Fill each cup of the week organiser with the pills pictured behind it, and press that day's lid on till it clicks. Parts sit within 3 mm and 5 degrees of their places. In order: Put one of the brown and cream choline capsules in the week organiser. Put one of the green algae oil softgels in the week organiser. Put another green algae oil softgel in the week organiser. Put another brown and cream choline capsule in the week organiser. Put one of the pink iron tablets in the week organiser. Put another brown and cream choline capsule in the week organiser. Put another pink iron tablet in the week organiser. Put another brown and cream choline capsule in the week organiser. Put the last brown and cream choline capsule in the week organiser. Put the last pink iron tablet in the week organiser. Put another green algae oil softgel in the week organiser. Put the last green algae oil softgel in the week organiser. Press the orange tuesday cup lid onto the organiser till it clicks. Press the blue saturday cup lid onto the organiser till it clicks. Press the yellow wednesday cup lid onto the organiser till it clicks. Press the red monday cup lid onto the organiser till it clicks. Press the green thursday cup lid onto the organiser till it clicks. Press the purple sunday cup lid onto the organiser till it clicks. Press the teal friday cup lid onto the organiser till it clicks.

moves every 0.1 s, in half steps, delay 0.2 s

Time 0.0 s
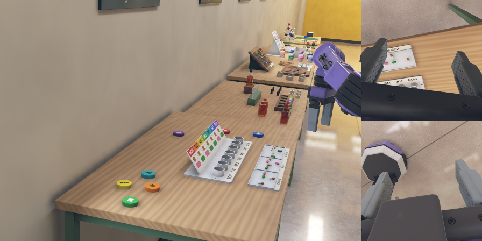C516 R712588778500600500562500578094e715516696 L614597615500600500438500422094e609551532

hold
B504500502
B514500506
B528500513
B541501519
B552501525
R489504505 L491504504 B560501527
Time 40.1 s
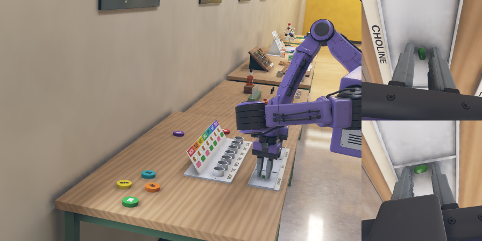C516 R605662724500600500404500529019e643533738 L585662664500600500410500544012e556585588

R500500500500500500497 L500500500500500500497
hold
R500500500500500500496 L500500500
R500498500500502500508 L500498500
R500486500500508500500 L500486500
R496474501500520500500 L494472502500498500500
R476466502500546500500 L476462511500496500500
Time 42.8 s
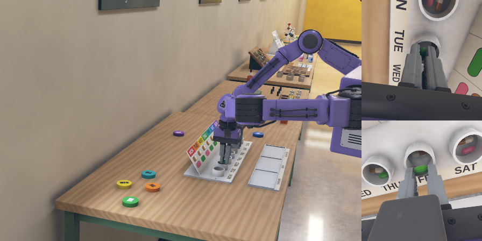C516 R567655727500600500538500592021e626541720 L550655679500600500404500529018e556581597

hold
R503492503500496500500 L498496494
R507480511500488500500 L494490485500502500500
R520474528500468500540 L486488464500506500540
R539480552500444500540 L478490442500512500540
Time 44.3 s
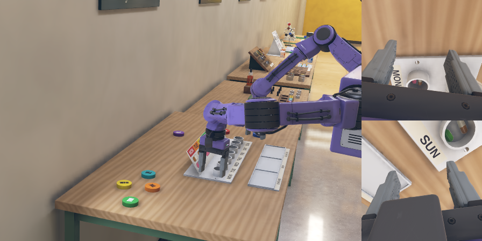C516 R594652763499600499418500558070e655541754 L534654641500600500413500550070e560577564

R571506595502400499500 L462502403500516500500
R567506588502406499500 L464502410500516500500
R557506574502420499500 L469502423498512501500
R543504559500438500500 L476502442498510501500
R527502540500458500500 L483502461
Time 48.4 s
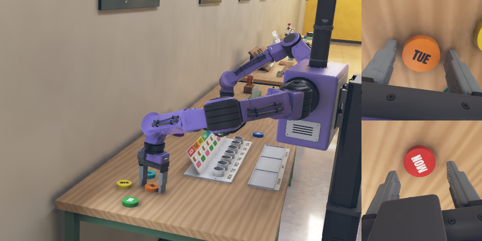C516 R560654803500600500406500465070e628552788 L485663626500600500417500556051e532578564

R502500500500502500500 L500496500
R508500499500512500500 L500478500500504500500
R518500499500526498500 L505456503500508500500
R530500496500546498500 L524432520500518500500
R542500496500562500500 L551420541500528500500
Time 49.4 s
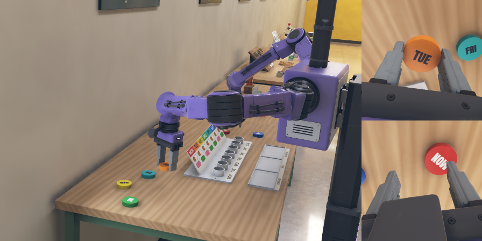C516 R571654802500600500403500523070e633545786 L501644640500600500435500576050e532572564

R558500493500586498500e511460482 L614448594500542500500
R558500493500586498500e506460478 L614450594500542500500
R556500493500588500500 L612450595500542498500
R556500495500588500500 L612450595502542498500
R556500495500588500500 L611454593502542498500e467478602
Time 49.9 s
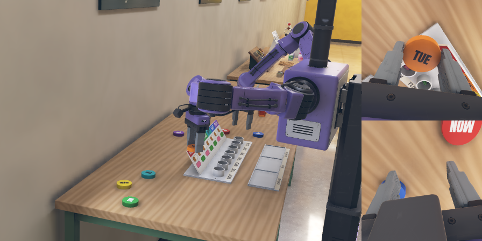C516 R583654801500600500436500577070e636537782 L524633660499600499461500592050e525566577

R558500493500586498500 L611478591502542498500e470488612
R556500493500584498500 L604508584500540498500e473506617
R554500494500580498500 L575554561502538498500e483522591
R546498495500574500500 L542586537502534500500e487540558
R538500495500558500500 L515594513502528500500
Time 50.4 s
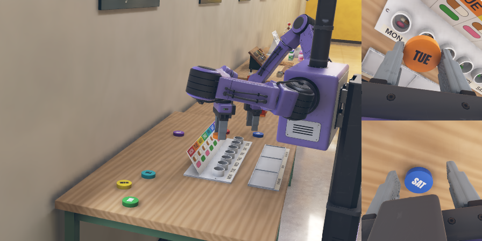C516 R595655800500600500494500600070e634529776 L546631678500600499491501600050e519564600

R528498495500542500500 L503576504502522500500
R518500497500524500500 L500548498
L500522500
hold
hold
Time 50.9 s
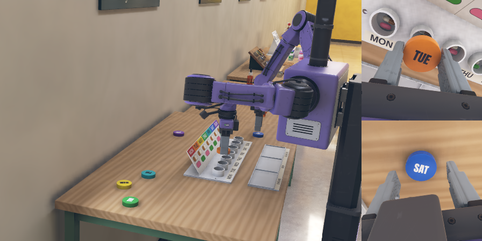C516 R600654799500600500524500597070e633526774 L548645679500600500505500600050e518571603

hold
hold
L500518498
L502536500
L502550500
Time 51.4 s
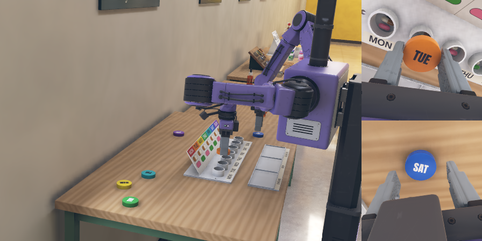C516 R600654799500600500524500597070e633526774 L548646679500600500505500600050e518571604

L502550500
L500538500
L502530498
L500524500
L500522500
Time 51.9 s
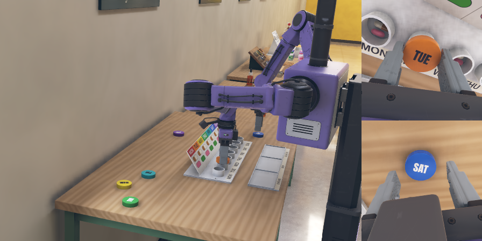C516 R600654799500600500524500597070e633526774 L548655679500600500505500600050e518576605

L500522500
L500522500
L500522500
L500520500
L500510500
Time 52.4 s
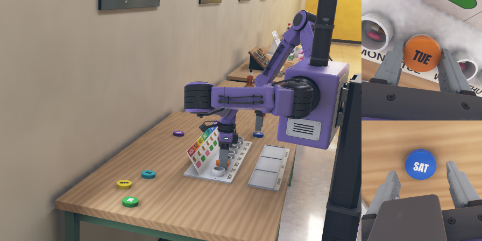C516 R601654799500600500524500597070e633526774 L549657679500600500505500600050e518577605

L500502500
L500500500
hold
hold
R502516498
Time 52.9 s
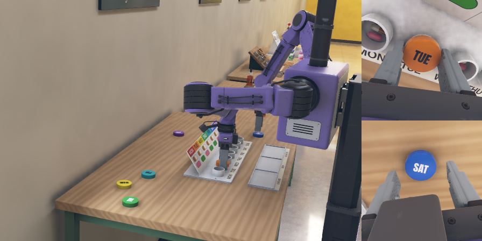C516 R600654799500600500524500597070e633526774 L549657679500600500505500600050e518577605

R501532496e486522511
R501546496e481530516
R500544498
R500530500
R500516500500500500467 L500500500500500500510
L500500500500500500505
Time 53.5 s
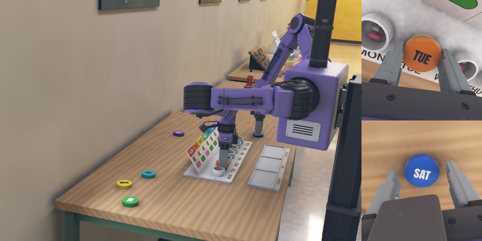C516 R601661798500600500524500597070e630531777 L549657679500600500505500600050e518578605

hold
hold
R500498500 L500496500
R500488498 L500476500500498498500
R499478494500498500500 L500450500500494500500
R490468480500494500500 L500414500500484500500
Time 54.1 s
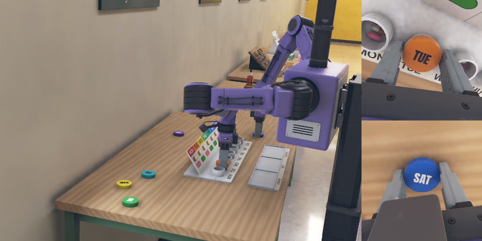C516 R601662798500600500524500597051e630531777 L549657679500600500505500600055e518577605

R479464463500492500500 L495386497500476500515
R468468447500488500500 L470378481500468500500
R461474436500488500500 L440392463498464498500
R456480431500486500500 L404434443498462498500
R456482427500488500500 L378476428500462498500
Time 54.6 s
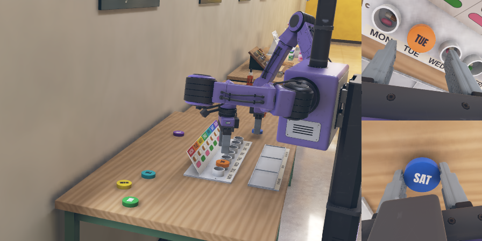C516 R597656792500600500519500598051e628525771 L546637678500600501491499600070e519567598

R456482427500488500500 L363510420500462500500
R458484427500486500500 L360524417500462500500
R458484429498486500500 L360528417498464502500
R458486429498486500500 L360528417498464502500
R456484431498488500500 L358530417498462502500
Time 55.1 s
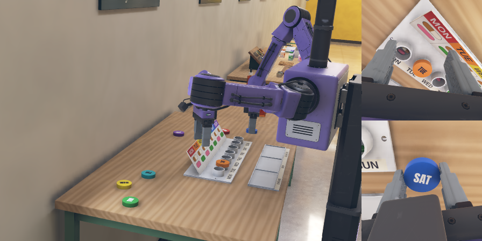C516 R588652777500600501510499600051e619521763 L520634663501600501463500593070e524567578

R456484429500486500500 L358530417498462500500
R456484429500486500500e476490468 L358530415500462500500
R458484429500486500500e478492470 L358530417500462502500
R458486429498486500500e478492470 L358530417498462502500
R458484431498488500500e478492468 L363532420498464502500
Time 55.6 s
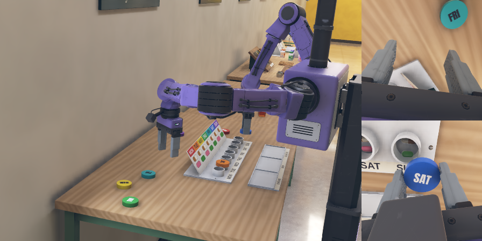C516 R578649762500600501500499600051e613518755 L490640645501600500439500580070e527570572

R461486434498488500500e478494470 L374542426498466502500
R462486440498490500500e483496473 L392554437500468502500
R471490453500490500500e486498478 L429560459498474502500
R479492465 L463558478498480502500
R488496480500496500500 L489540494
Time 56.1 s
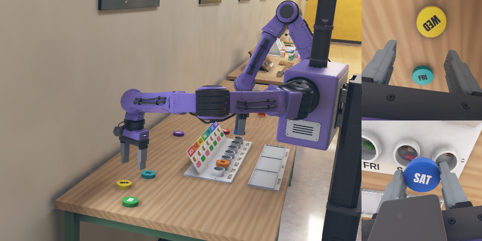C516 R570646748500600500491500600051e608516748 L464648630501600500421500561070e525574576

hold
L500506502
hold
hold
hold
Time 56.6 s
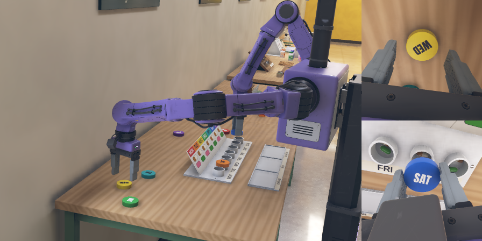C516 R568645744500600500488500599051e608516747 L461654628500600500417500556070e524577578

R500518500
R500536500
R500548500
R498546500
R500538500
R500528500
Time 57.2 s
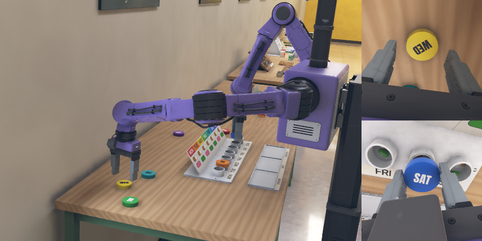C516 R567651744500600500488500599051e601520746 L461655628500600500417500556070e524577578

R500524500
R500524500
R500526500
R500524500
R500522500
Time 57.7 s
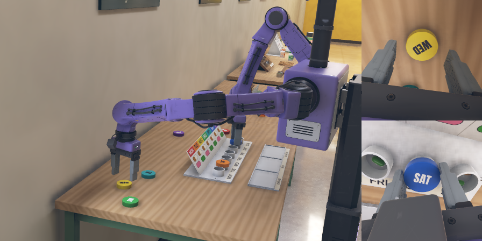C516 R568657744500600500488500599051e597524746 L461654628500600500417500556070e524577578

R500520500
R500510500
R500502500
R500500500
hold
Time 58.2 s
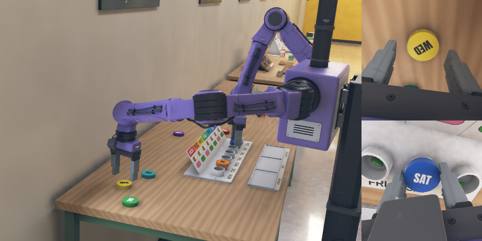C516 R568657744500600501488499599051e597524746 L461655628500600500417500556070e524577578

hold
hold
L500502500500516500500
L500504500500534500500
L500508502500558500500
L500510502500578500500
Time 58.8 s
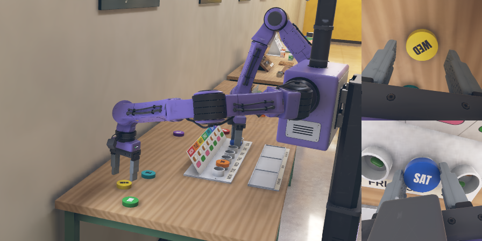C516 R568657744500600501488499599051e597523745 L461655628500600500420500560070e524577578

L500512502500596500500
L500512502500604500500
L500514500500602500500
L500512500500594500500
L500510500500576498500
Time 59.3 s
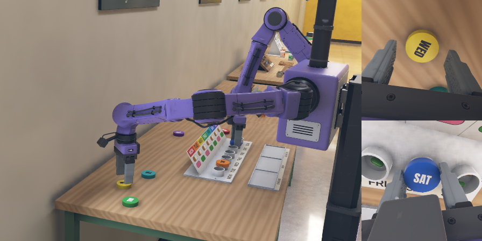C516 R568657744500600501488499599051e597523745 L461657628500600500470500595070e524576579

L500510500500556500500
L498520500500532500500
L500530500
L500526500
R500498500498500500510 L500516502500500500467
